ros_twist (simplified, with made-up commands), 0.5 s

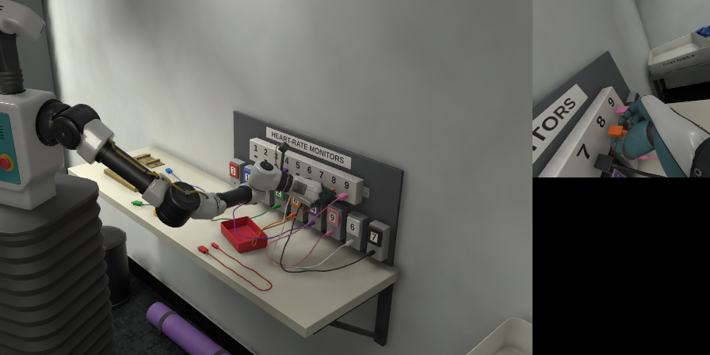R 452 -755 1060, 80 -40 -44, -44 -90 0, 15, tips 15 26 125, 16 68 125, 6 43 74, -10 40 67, -21 39 59. Base. Camera -1138 -1170 1829, 85 33 -41, 37 -93 1

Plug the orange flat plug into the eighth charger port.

twist: {linear: {x: 0.000, y: 0.000, z: 0.000}, angular: {x: 0.00, y: 0.00, z: 0.00}}
gripper: {position: 0.007}
thumb: {thumb_x: 0.001, thumb_y: 0.014, thumb_z: 0.000}
index: {index_x: 0.000, index_y: -0.009, index_z: 0.000}
middle: {middle_x: 0.000, middle_y: 0.000, middle_z: 0.000}
ring: {ring_x: 0.000, ring_y: 0.000, ring_z: -0.001}
little: {little_x: 0.000, little_y: 0.000, little_z: 0.000}
cmd_vel: {linear: {x: 0.000, y: 0.000}, angular: {z: 0.000}}
